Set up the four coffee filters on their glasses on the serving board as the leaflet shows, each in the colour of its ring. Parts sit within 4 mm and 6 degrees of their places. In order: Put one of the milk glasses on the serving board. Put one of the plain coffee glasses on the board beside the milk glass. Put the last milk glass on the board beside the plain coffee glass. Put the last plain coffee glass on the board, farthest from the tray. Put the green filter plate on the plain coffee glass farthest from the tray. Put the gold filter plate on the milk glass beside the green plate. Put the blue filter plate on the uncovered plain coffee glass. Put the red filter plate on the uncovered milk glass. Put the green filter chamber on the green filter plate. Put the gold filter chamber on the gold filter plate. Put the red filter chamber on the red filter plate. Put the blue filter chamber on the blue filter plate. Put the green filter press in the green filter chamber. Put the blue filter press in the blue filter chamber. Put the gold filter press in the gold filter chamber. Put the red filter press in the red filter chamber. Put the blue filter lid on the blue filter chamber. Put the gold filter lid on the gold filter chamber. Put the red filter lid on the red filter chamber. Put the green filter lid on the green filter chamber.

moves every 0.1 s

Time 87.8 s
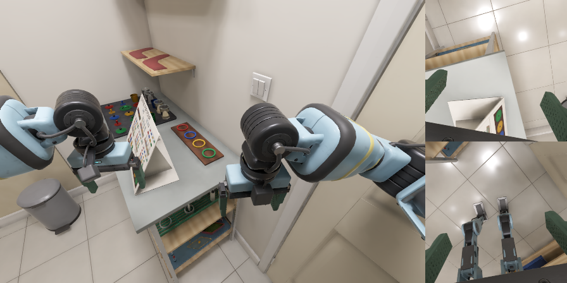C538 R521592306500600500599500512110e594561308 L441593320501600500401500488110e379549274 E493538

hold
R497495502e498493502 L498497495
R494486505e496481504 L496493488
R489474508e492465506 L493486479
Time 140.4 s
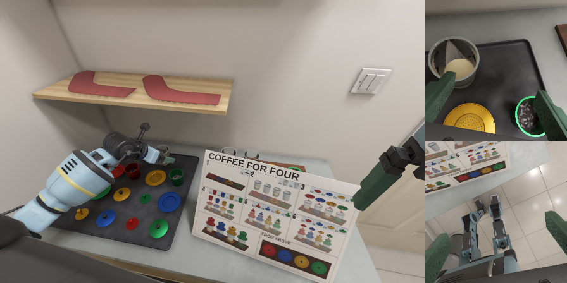C540 R564553277500600500592500461110e630521244 L451626378536574556584500446092e389599283 E515540

B505482541
B504487530
B503492519
B501497508
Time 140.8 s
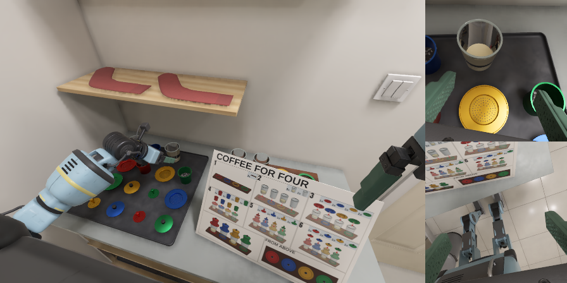C540 R564553277500600501592500461110e630521244 L451626378536574556584500446092e389599283 E515540

hold
hold
hold
hold
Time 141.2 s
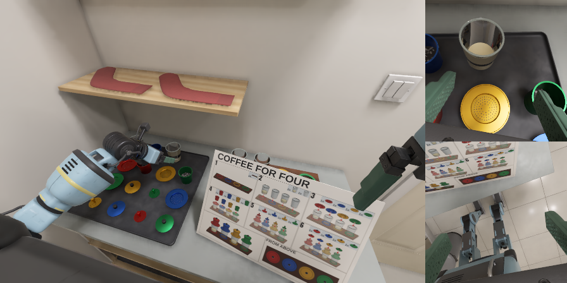C540 R564553277500600501592500461110e631521244 L451626378536574556584500446092e390599283 E515540

L501500508
L500500516
L501500527499499500500
L502500535
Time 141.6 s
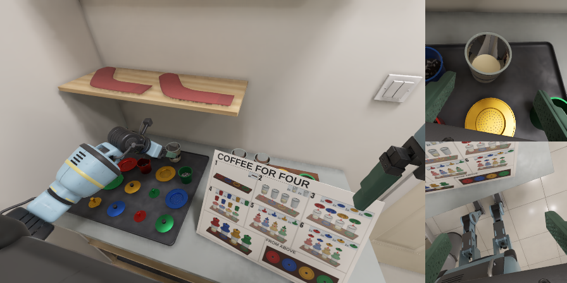C540 R564553277500600501592500461110e631521245 L452626387536575556585500447092e394598288 E515540

L502500538500498500500
L502499537
L502498528501498500500
L501498518501498500500
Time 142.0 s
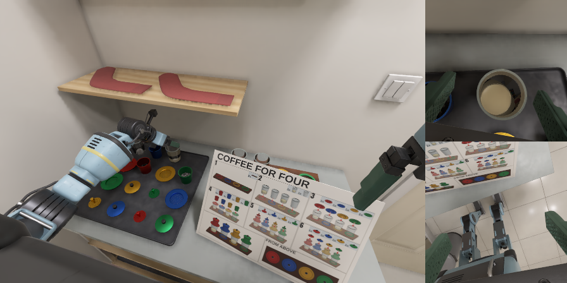C540 R564553277500600501592500461110e631521244 L452626401534575557586500449092e404595298 E515540

L500500509
hold
hold
hold
L507504499
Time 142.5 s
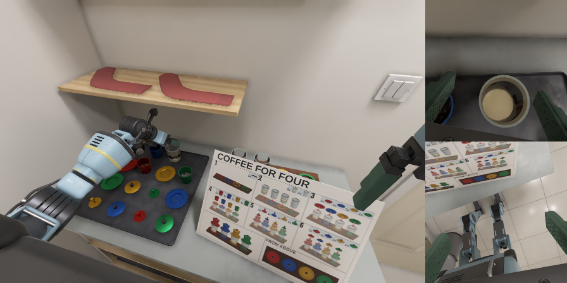C540 R564553277500600501592500461110e631521244 L453626403534574558586500449092e406595300 E515540

L513509497
L512515497
L506519498
L502519499
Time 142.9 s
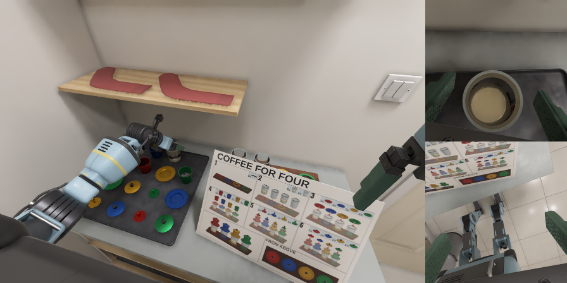C540 R564553277500600501592500461110e631521244 L457633401534574557586500449092e408597299 E515540

L501516500
L500509500
hold
hold
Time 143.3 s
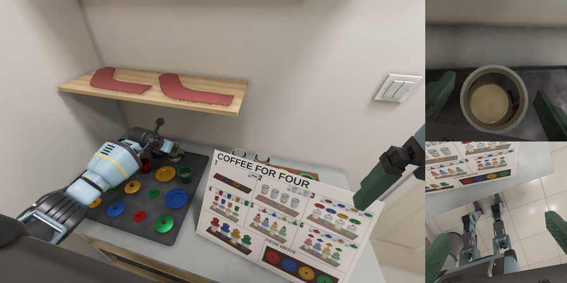C540 R564553277500600501592500461110e631521244 L457636401534574558586500449092e409598298 E515540

L500500500500500500460
L500500500500500500460
L500500500500500500460
L500500500500500500460
